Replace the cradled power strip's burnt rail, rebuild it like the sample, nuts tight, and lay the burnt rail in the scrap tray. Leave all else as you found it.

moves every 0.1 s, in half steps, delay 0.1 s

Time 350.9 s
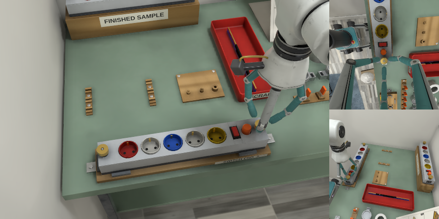C554 R545636343500600500541500591032t500478699i520511699m481511699e636566334

R498412496500492500500t500486500i512507500m488507500
R498406496500492500500t500484500i514508500m485508500
R498406498500492500500t500485500i514508500m486508500
R498410498500492500500
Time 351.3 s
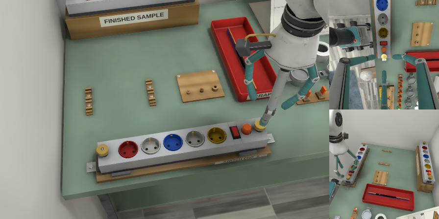C554 R545623343500600501537500593064t500461699i533519699m467519699e636560333

R498436496
Rt500499501i501501500
hold
R498496498
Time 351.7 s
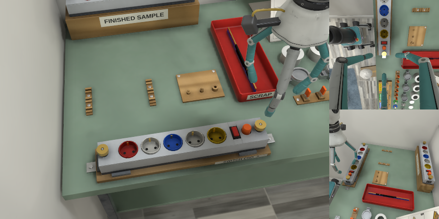C554 R545613343500600501535500594080t500454700i540523699m460523699e635555332

hold
hold
hold
hold
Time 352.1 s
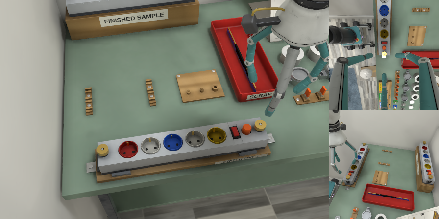C554 R545613343500600500535500594079t500454700i540523699m460523699e635555332

hold
hold
hold
hold
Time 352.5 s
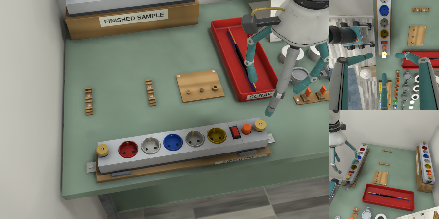C554 R545613343500600500535500594079t500454700i540523699m460523699e635555332

done
